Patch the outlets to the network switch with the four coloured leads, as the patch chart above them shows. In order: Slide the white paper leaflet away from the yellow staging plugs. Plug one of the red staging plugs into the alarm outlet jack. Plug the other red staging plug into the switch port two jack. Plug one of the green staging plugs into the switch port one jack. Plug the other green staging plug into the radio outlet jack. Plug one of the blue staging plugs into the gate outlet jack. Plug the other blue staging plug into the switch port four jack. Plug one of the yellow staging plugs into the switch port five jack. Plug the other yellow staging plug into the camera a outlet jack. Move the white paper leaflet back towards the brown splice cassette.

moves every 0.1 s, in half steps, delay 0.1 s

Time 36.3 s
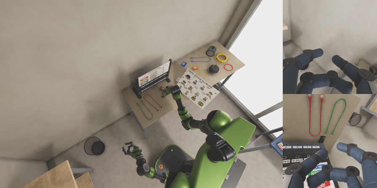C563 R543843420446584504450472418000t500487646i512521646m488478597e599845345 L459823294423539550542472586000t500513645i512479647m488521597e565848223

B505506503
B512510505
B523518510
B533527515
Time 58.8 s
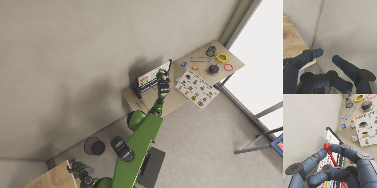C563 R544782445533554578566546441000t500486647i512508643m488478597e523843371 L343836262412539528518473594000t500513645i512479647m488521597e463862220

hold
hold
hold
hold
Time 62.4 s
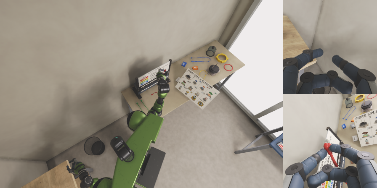C563 R544782445533554578566546441000t500486647i512508643m488478597e523843371 L343836262412539528518473594000t500513645i512479647m488521597e463862220

hold
hold
hold
hold
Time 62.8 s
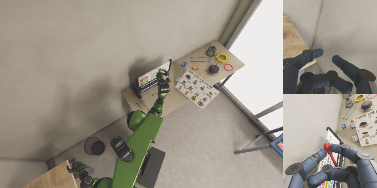C563 R544782445533554578566546441000t500486647i512508643m488478597e523843371 L343836262412539528518473594000t500513645i512479647m488521597e463862220

hold
hold
hold
hold
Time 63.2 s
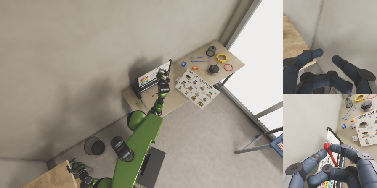C563 R544782445533554578566546441000t500486647i512508643m488478597e523843371 L343836262412539528518473594000t500513645i512479647m488521597e463862220

hold
hold
hold
hold
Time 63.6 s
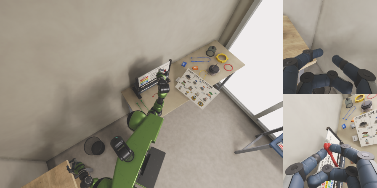C563 R544782445533554578566546441000t500486647i512508643m488478597e523843371 L343836262412539528518473594000t500513645i512479647m488521597e463862220

hold
hold
hold
hold
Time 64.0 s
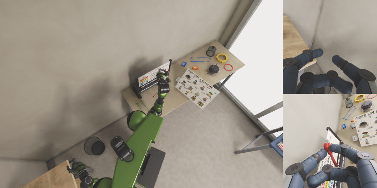C563 R544782445533554578566546441000t500486647i512508643m488478597e523843371 L343836262412539528518473594000t500513645i512479647m488521597e463862220

R496498498
R491498500 B498500499
R484498501 B496499497
R479498503500498500500 B494499496
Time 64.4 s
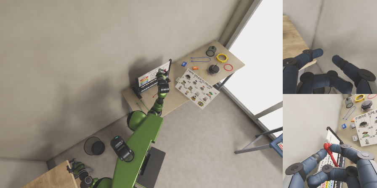C563 R543782445533554578566546441000t500486647i512508643m488478597e523843371 L343836262412539528518473594000t500513645i512479647m488521597e463862220

R473498505 B493499495
R468498507500496500500 B492499494
R461498508 B490499493
R453498510502496501500 B489499493
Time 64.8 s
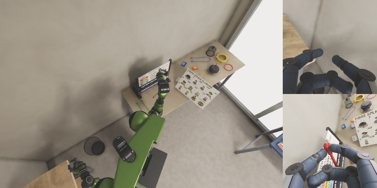C563 R544782445533554578566545440000t500486647i512508643m488478597e525843372 L346836263413539529520473594000t500513645i512479647m488521597e465862219

R447498512502496501500 B488498492
R445498513500494500500 B487498491
R439498515500494500500 B486498490
R437498516500494500500 B485498490
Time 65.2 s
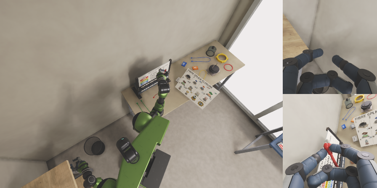C563 R545782445533553578566546441000t500486647i512508643m488478597e527844371 L351836265414539532522473594000t500513645i512479647m488521597e469862218

R432498516 B485498489
R430498517500494500500 B484498489
R428498516500494500500 B484498489
R427498518500494500500 B483498489
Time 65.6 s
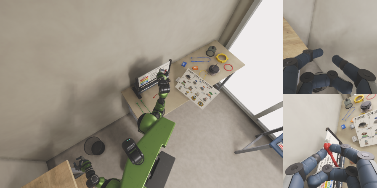C563 R545782445533553578566546440000t500486647i512508643m488478597e530844371 L357836267415539535525473593000t500513645i512479647m488521597e474862217

R429498519500494500500 B484498489
R429498519502494501500 B484497489
R430498517502494501500 B484497489
R431498518500494500500 B484498489
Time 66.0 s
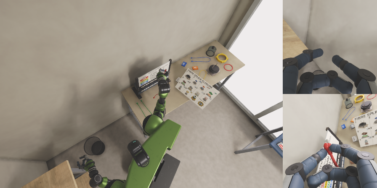C563 R545782445533553578566546441000t500486647i512508643m488478597e532844371 L364836269416539537528473592000t500513645i512479647m488521597e479862215

R435498515 B485499490
R438496512500496500500 B486498490
R441498512500496500500 B487498491
R447498514500496500500 B488498492
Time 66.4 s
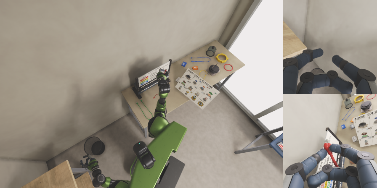C563 R545782445533553578566545440000t500486647i512508643m488478597e534844370 L371836271417539540531473591000t500513645i512479647m488521597e484862213

R451498514500496500500 B489499493
R455496510502496501500 B490499493
R462496506502496501500 B492499494
R468498502 B494499495
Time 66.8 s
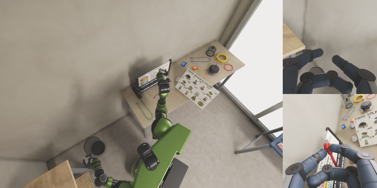C563 R545782445533554578566545440000t500486647i512508643m488478597e535843368 L376836273418539542533473590000t500513645i512479647m488521597e488862212

R476498504500498500500 B495499496
R480500504 B496499497
hold
R492498498
